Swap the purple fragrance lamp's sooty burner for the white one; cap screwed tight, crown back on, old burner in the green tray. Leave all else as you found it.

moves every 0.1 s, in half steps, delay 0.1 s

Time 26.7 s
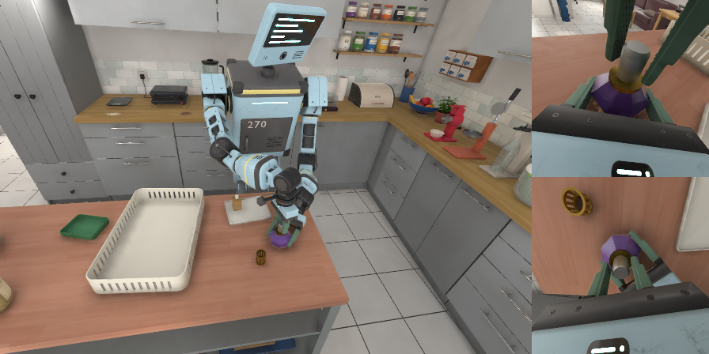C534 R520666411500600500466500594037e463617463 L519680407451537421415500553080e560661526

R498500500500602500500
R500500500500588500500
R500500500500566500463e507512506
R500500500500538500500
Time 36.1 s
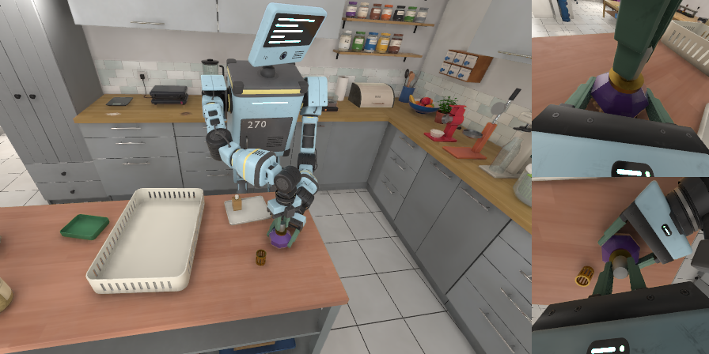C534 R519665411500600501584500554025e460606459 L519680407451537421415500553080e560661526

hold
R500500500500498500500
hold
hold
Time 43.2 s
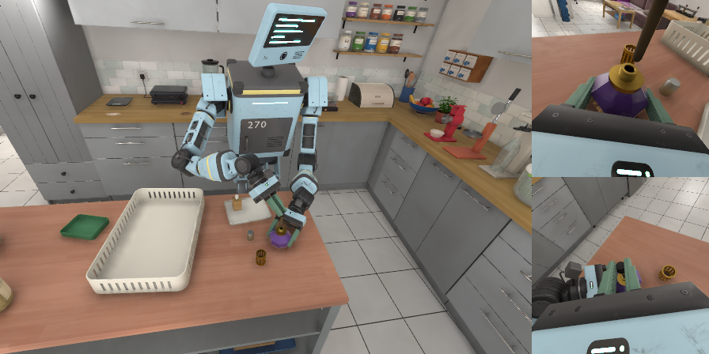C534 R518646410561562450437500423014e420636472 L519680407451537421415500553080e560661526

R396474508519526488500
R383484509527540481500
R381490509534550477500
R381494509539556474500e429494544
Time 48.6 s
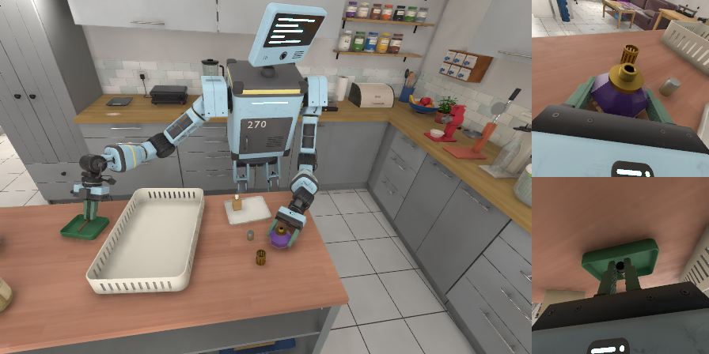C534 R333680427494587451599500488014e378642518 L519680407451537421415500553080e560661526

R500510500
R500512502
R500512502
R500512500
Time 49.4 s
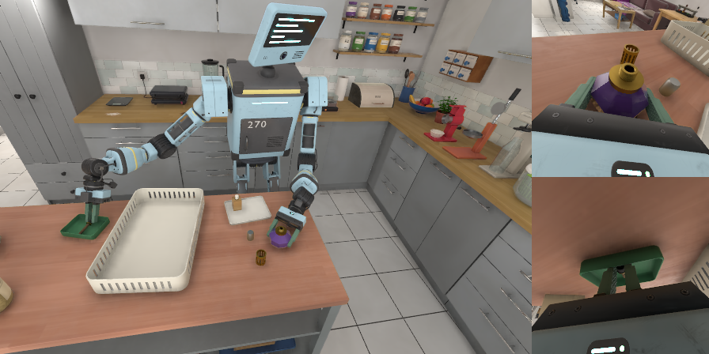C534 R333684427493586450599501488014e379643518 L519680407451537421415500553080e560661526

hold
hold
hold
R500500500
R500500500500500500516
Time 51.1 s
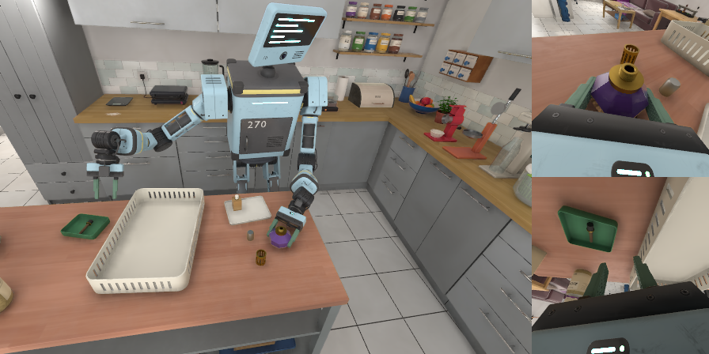C534 R356655431500587451589523540045e373638527 L519680407451537421415500553080e560661526

R614482521500404537500
R616486521498402536500
R616488521496402536500
R616492521496402536500
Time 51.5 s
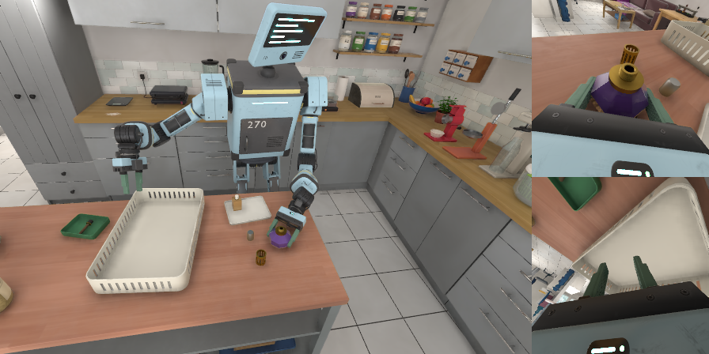C534 R381650436509589455532541586045e370634531 L519680407451537421415500553080e560661526

R616494521494402536500
R616496521491402533500
R616498521489402532500
R612498520489404530500
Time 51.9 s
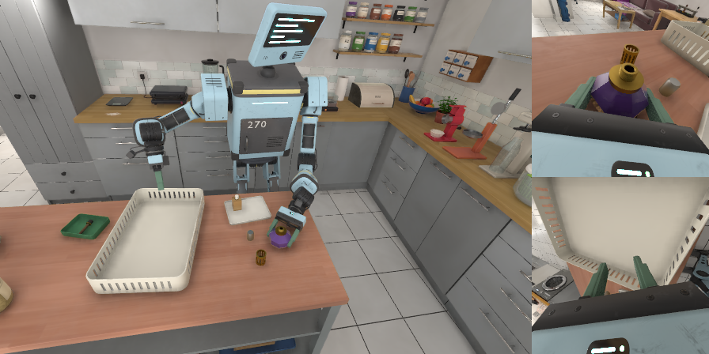C534 R406648441516590460457543579045e366627528 L519680407451537421415500553080e560661526

R608500520490408528500
R602500518488414526500
R582502516489430520500e491422447
R557502510491446512500e502458462
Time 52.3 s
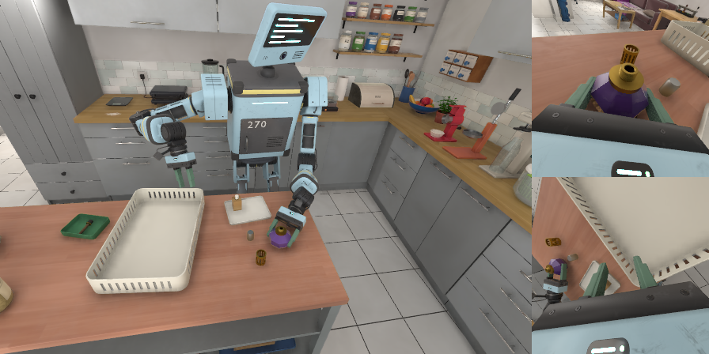C534 R429648445522591466410532528045e362612517 L519680407451537421415500553080e560661526

R547502508494456509500e515516468
R547502508494458511500e528560467
R558504508491452512500e539578461
R577506513486434517500e553576446
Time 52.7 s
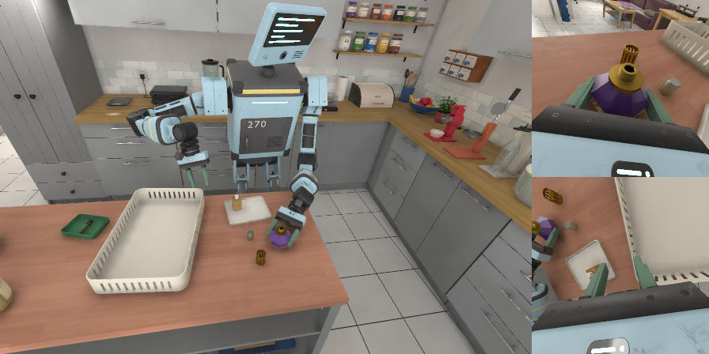C534 R441649448525592469403524492045e365612509 L519680407451537421415500553080e560661526

R599508517483418521500e568570431
R610514520483418521500
R610518520486428517500
R594526519492452510500e571538446
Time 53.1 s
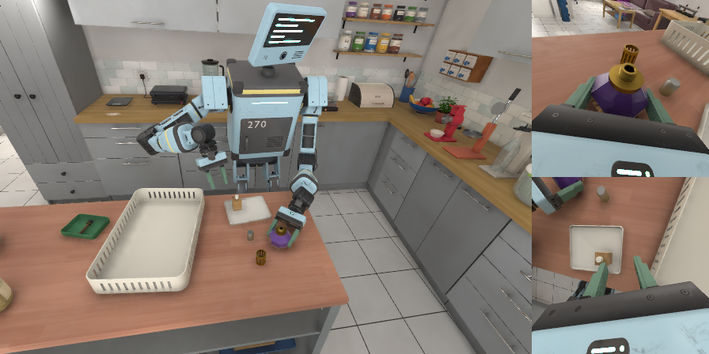C534 R461651452528592474421507440045e380628495 L519680407451537421415500553080e560661526

R571530513495476505500e552528466
R538528506498492502500
R514522503
R502514502500500498500
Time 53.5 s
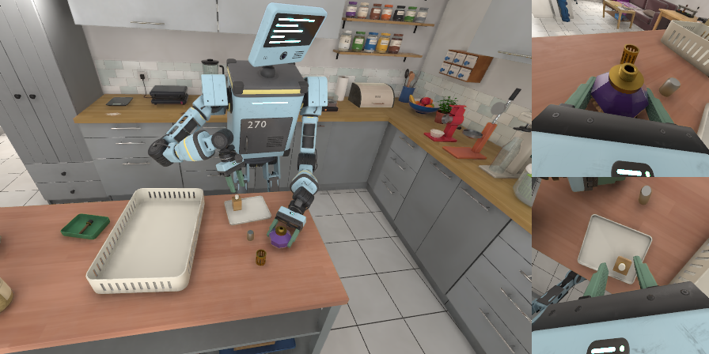C534 R476657455528593476437499422045e392635487 L519680407451537421415500553080e560661526

R500508500
hold
R500502500
hold
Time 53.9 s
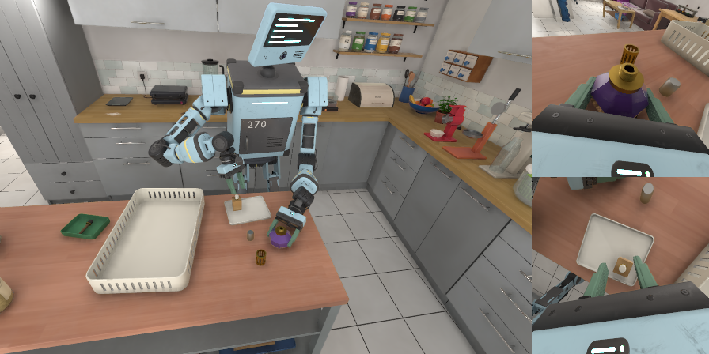C534 R477659455529593476437500422045e392635488 L519680407451537421415500553080e560661526

hold
R497520503
R497540505
R497548505
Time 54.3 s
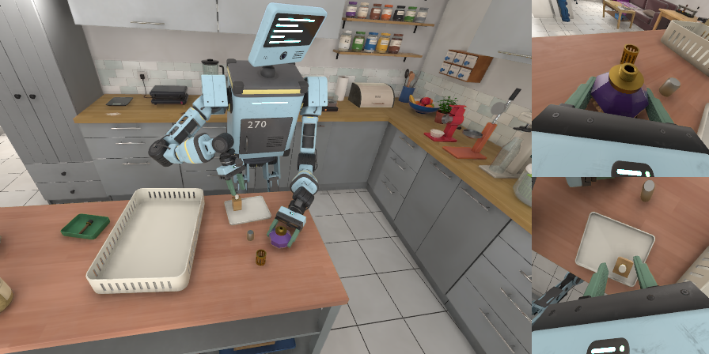C534 R476662455529593476437500422045e391636489 L519680407451537421415500553080e560661526

R495542503
R498524502
R500508500
hold
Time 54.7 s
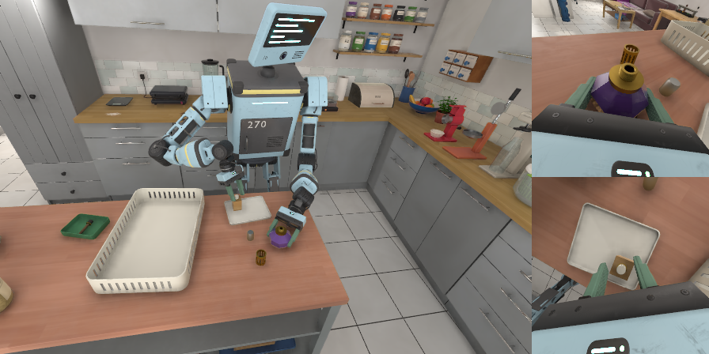C534 R476669456529593476437500422045e389638493 L519680407451537421415500553080e560661526

R500500500502500500466
hold
hold
hold
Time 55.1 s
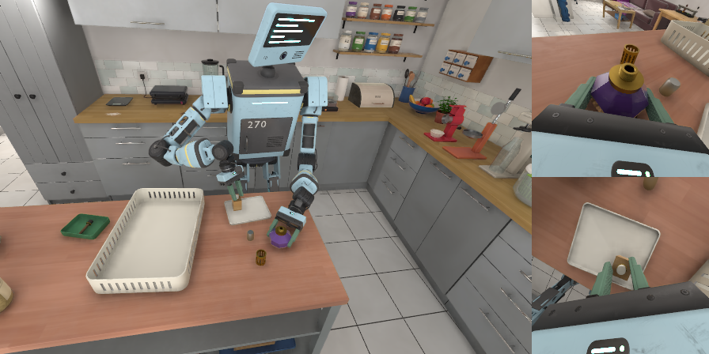C534 R476669456529593477437500422023e389638493 L519680407451537421415500553080e560661526

hold
R500500500500500500495
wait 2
R500476500
R500448500
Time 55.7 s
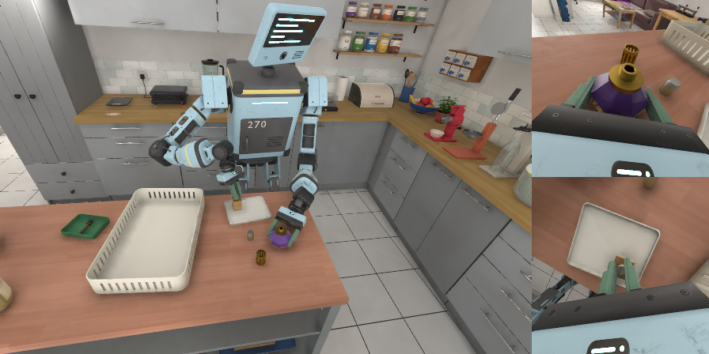C534 R476669456529593477437500422014e390638493 L519680407451537421415500553080e560661526

R500428500
R502422498
R518428483500502500500
R535440461500506500500
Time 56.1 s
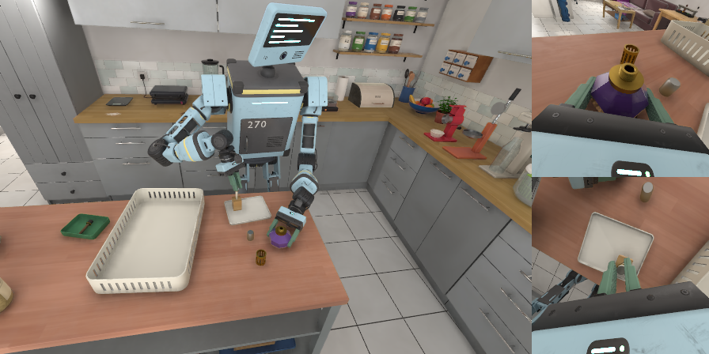C534 R476655456529593477437500422014e392634487 L519680407451537421415500553080e560661526

R556454439500512500500e568472431
R572466424500518500500e577464429
R580476415500520500500e580460434
R580484413498520500500e586468445
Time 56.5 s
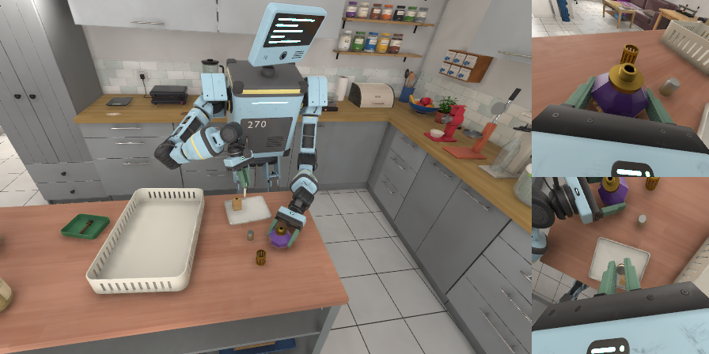C534 R487644444527593475431500428014e406629473 L519680407451537421415500553080e560661526

R580490413498520500500
R580498413498520498500
R581504411498520498500
R578512415498518500500
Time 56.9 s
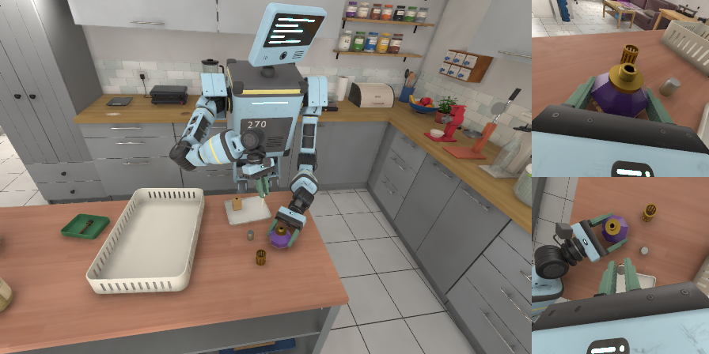C534 R505642425522593471421500439014e426623463 L519680407451537421415500553080e560661526

R565522428498514500500
R548530447498510500500
R527528471
R508524490
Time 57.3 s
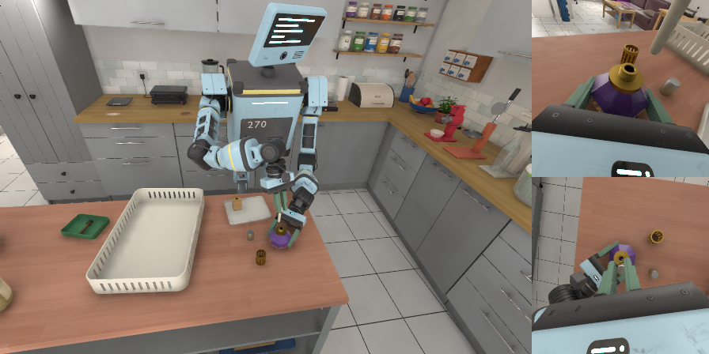C534 R519646410519593469415500448014e443619461 L519680407451537421415500553080e560661526

R500518498
R498510500
R500504500
hold
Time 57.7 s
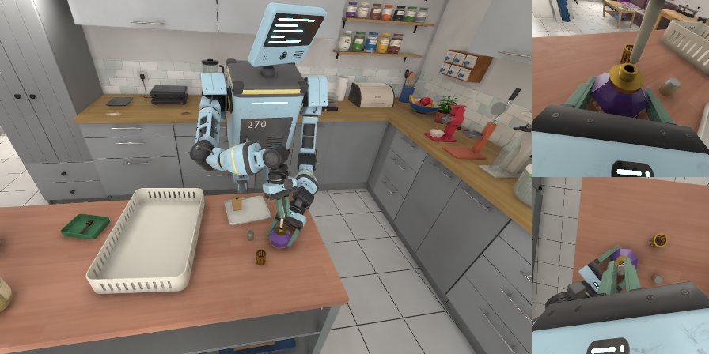C534 R520649409519593468414500448014e445620461 L519680407451537421415500553080e560661526

hold
hold
R502506500
R502512500
R502522500
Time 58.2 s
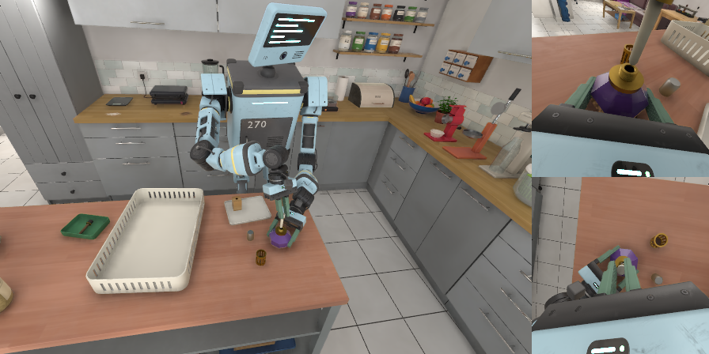C534 R521650409519593468414500448014e445620461 L519680407451537421415500553080e560661526

R500530500
R500544500
R498550500
R498544500
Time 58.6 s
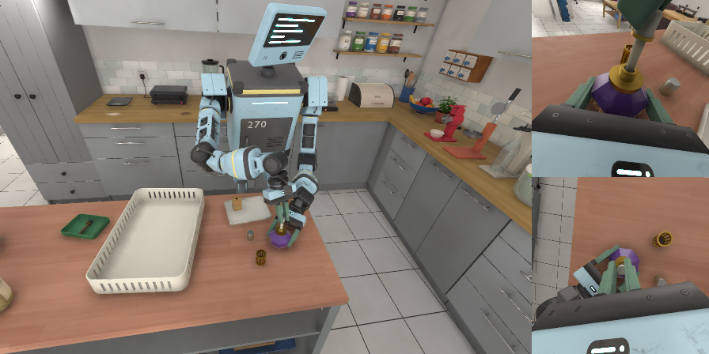C534 R521657409519593468414500448014e444623462 L519680407451537421415500553080e560661526

R500528500
R500516500
R500508500
hold
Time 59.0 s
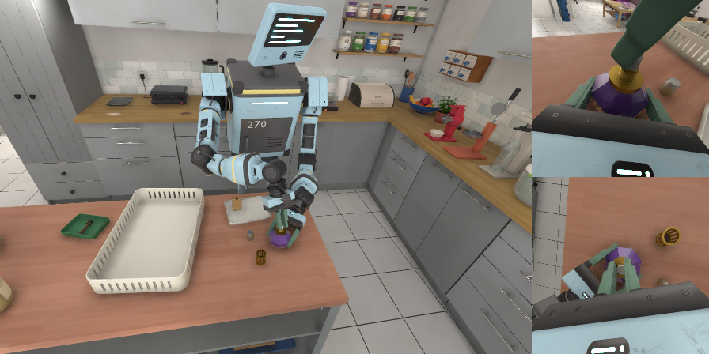C534 R521664409519593468414500448014e444626464 L519680407451537421415500553080e560661526

hold
R500500500
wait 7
R500500500500500500526
hold
hold
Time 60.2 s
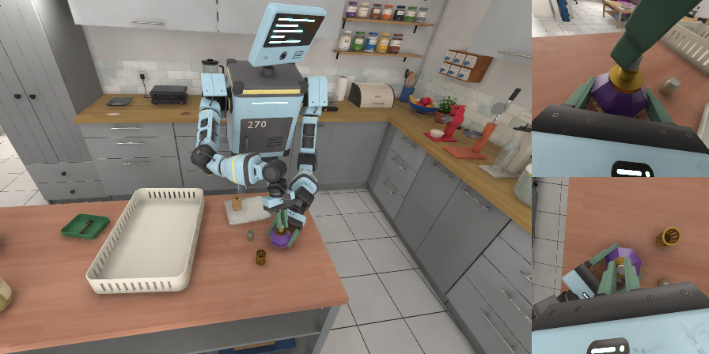C534 R521664409519593468414500448015e444626464 L519680407451537421415500553080e560661526

hold
R500496500500500500509
R500480500
R494466501502496502500
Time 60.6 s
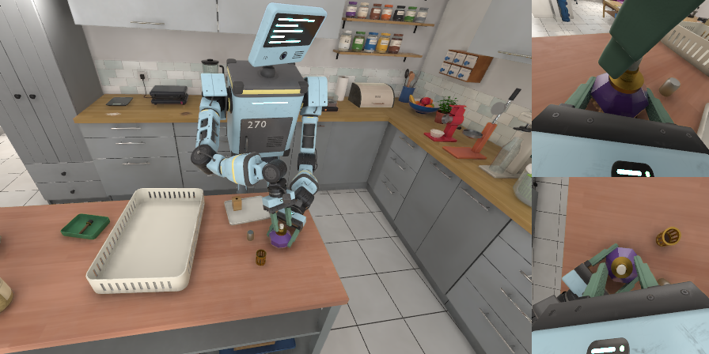C534 R521663409519593468414500448049e444626464 L519680407451537421415500553080e560661526

R477472503502480511500
R459486508502460519500
R446502511504438528500
R440516513507420534500
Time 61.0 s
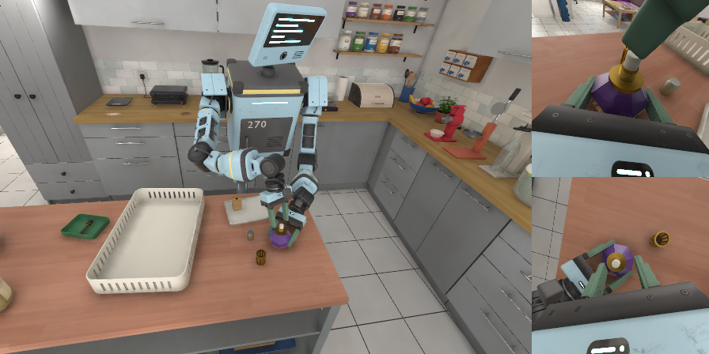C534 R516658409517594472424494436049e441622462 L519680407451537421415500553080e560661526

R435524515509412533500
R437528515512408529500
R440530513515408526500
R444534514518412520500
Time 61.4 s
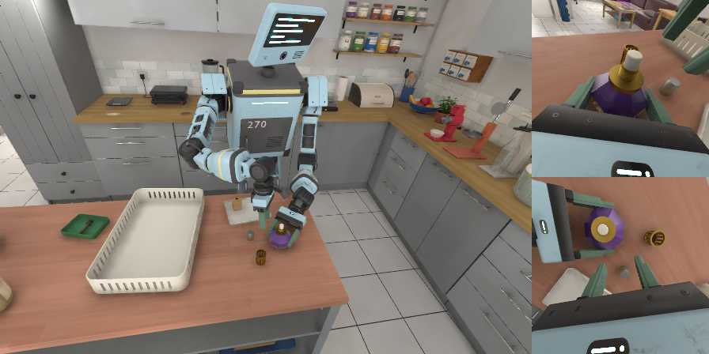C534 R503662412507599486479488403049e433618460 L519680407451537421415500553080e560661526

R452536512515426514500
R461536508512446509500
R479530504507472504500
R494520501502490500500
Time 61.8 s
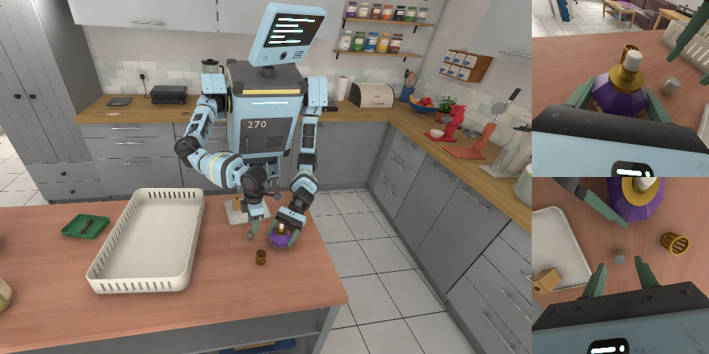C534 R492670415500600500534500406049e429617460 L519680407451537421415500553080e560661526

R500512502
R500506500
R500504500
hold
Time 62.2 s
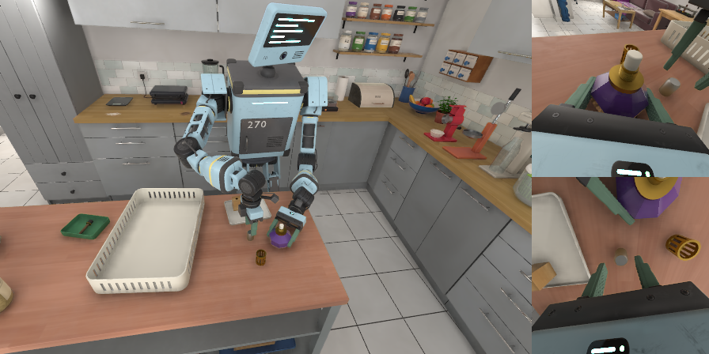C534 R491673415500600501538501408049e429618461 L519680407451537421415500553080e560661526

R502500500
hold
hold
R500504500
R500520500
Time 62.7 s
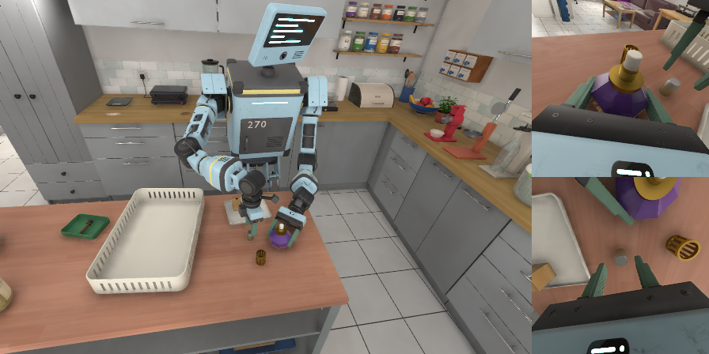C534 R491673415500600500538501408049e429618461 L519680407451537421415500553080e560661526

R500538500
R498546500
R498540500
R500526500
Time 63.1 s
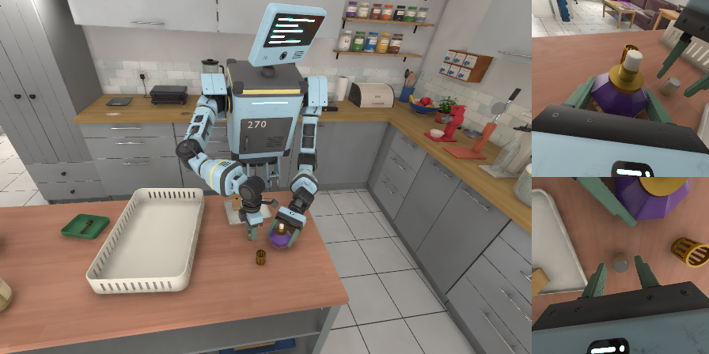C534 R491680415500600501538501408049e430620462 L519680407451537421415500553080e560661526

hold
hold
R500498500500500500460
R500500500500500500460
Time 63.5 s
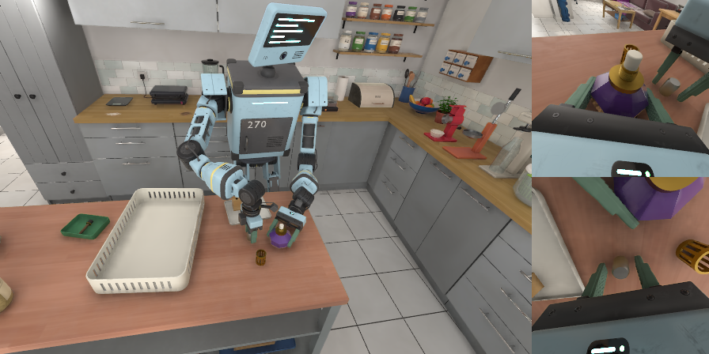C534 R491683415500600500538501408049e431622462 L519680407451537421415500553080e560661526

R500500500500500500460
R500500500500500500465
hold
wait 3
R502478500500498500500
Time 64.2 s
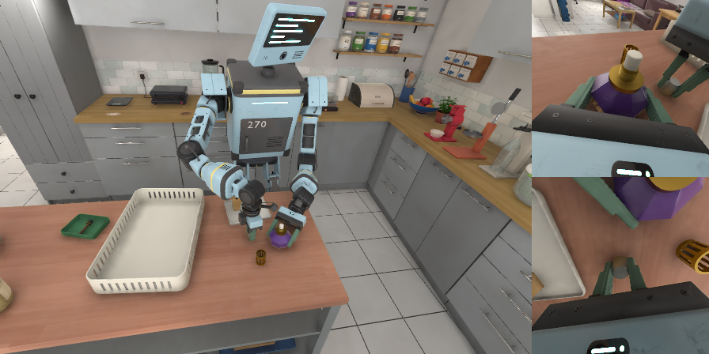C534 R491683415500600501538501408025e431622462 L519680407451537421415500553080e560661526

R506456499500488500500e501488494
R519448496500460500500
R531454497500430500500
R540452494500410500500
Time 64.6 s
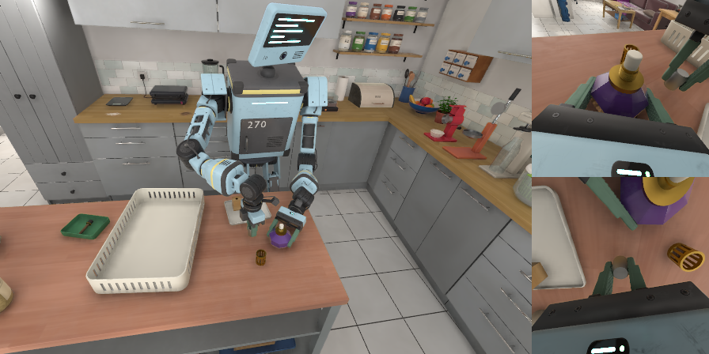C534 R493676415500600501550501414025e432619461 L519680407451537421415500553080e560661526

R544456493500402500500
R546458494500400500500
R548460494500400500500
R551462493498398500500
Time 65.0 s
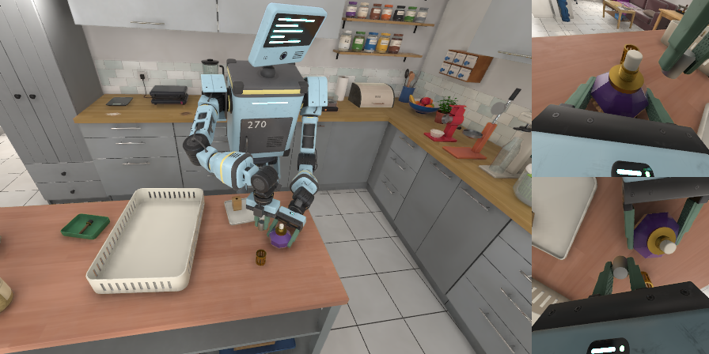C534 R502666413500600501594500467025e440612458 L519680407451537421415500553080e560661526

R551464491498400500500
R553468491500408500500
R551474493500420500500
R538494496498448500500
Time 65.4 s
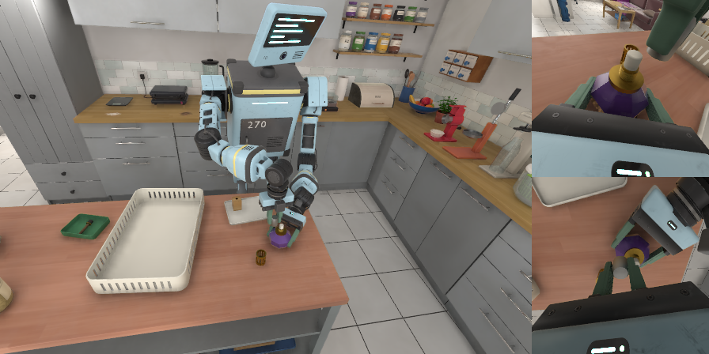C534 R514658412500600501592500539025e452604457 L519680407451537421415500553080e560661526

R523514497498476500500
R509522498
R502520498
R500514500
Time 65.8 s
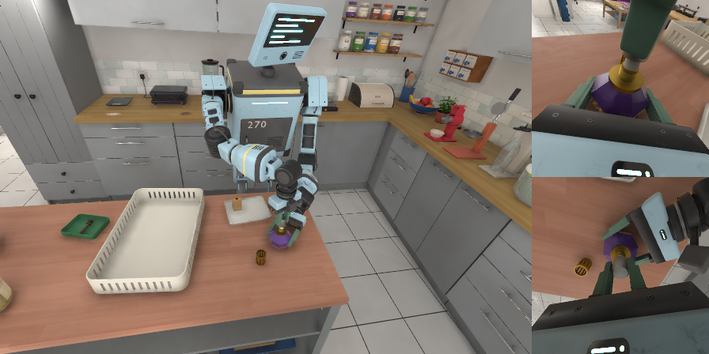C534 R519659411500600500580500560025e459603458 L519680407451537421415500553080e560661526

R500508502
hold
hold
R500500500
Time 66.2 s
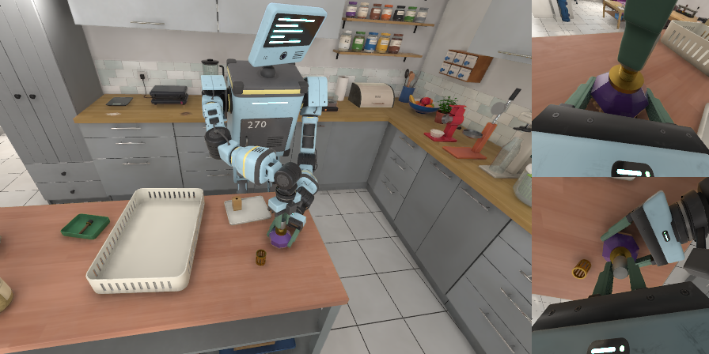C534 R519662411500600500580500560025e459605459 L519680407451537421415500553080e560661526

hold
R500500500500498500500
R500502498500488500500
R500506498500478500500
R500510500500482500500
R500512500
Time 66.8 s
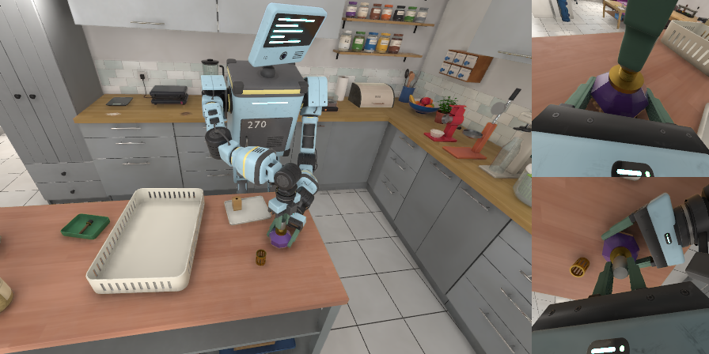C534 R519662411500600500575500567025e459605459 L519680407451537421415500553080e560661526

R500512500
R502512500
R502512500
R500506500
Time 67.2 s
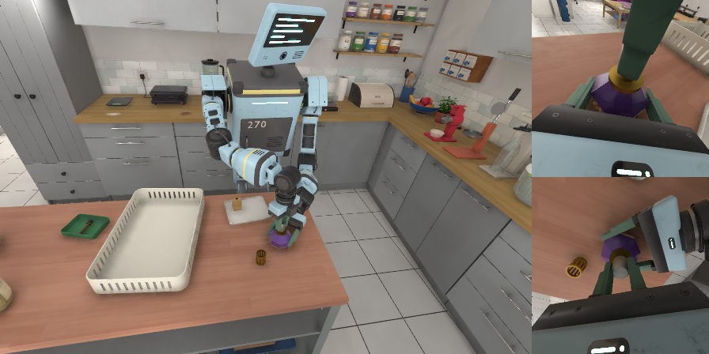C534 R519665411500600500572500569025e459606459 L519680407451537421415500553080e560661526

hold
hold
R500502500500532500500
R500502500500568500500
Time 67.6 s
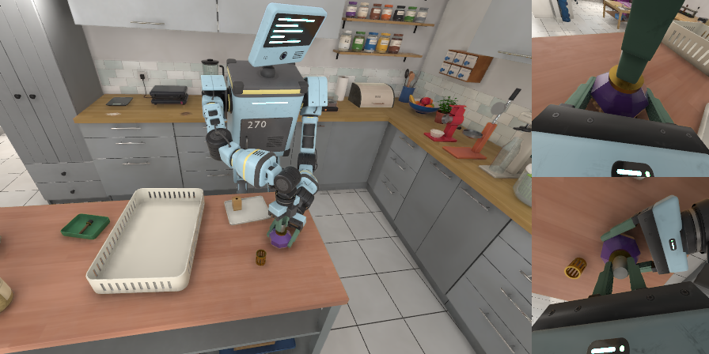C534 R519665411500600500572500569025e459606459 L519680407451537421415500553080e560661526

R500502498502590500500
R500502498502604500500
R500502500500610500500e503514505
R498504500500610500500
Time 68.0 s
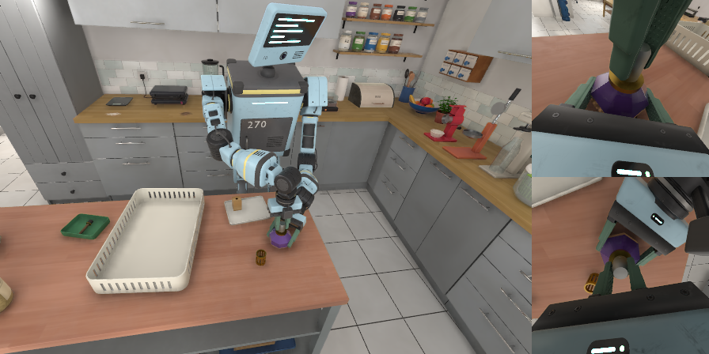C534 R520665411499600500599500514025e460607459 L519680407451538421415500553080e560661526

R498502498500610500500
R498502498502612500500
R498502498500612498500
R498502500500612500500
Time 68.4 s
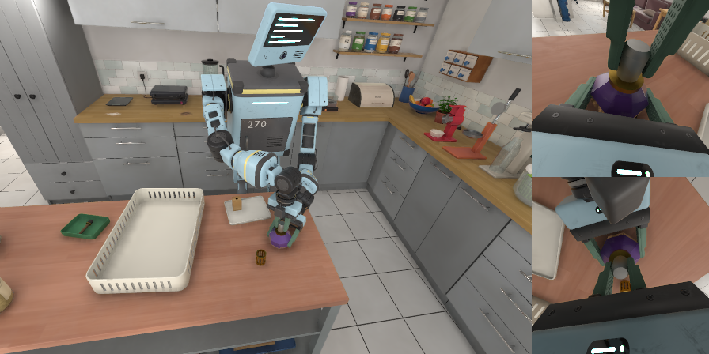C534 R520666411499600500577501437025e461609460 L519680407451538421415500553080e560661526

R498502500500612500500
R498502500500610498500
R498502500500610498500
R498502500500610500500
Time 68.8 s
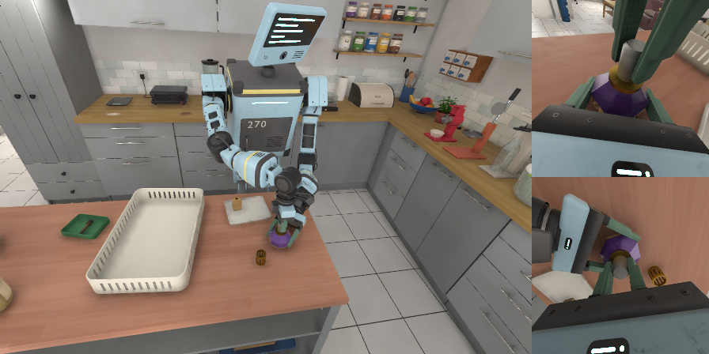C534 R520666411499600500505500400025e461610460 L518680407451537421415500553080e560661526

R500502500500610500500
R500502500500610500500e503516505
R500502500500612498500
R500502500500612498500
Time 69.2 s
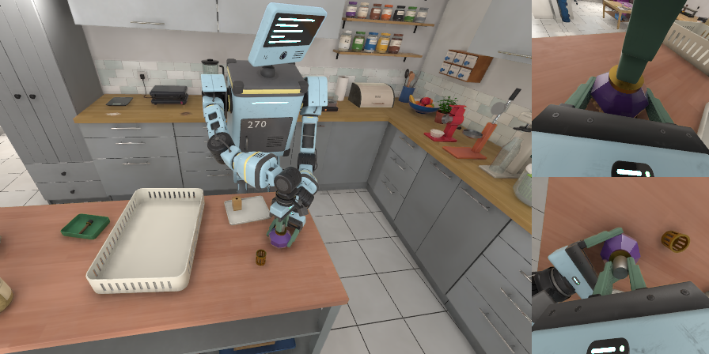C534 R519666411499600500430500428025e461612461 L518680407451537421415500553080e560661526

R500502500500610500500
R500502500500610500500
R500502500500610500500
R500502500500610500500
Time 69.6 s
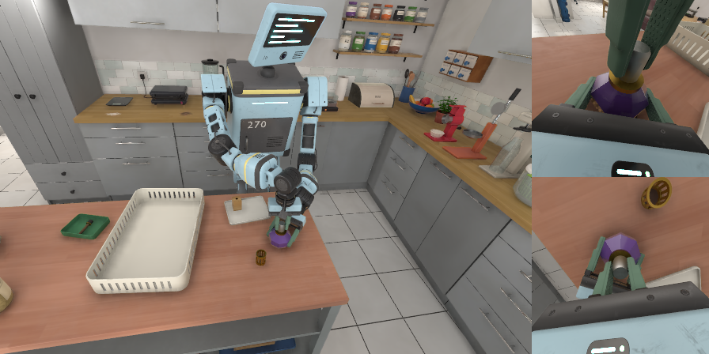C534 R519666411499600501400499503025e462614462 L519680407451537421415500553080e560661526

R500502500500610500500
R500502500500610500500
R500502498500610500500
R500502498500610500500e508516508
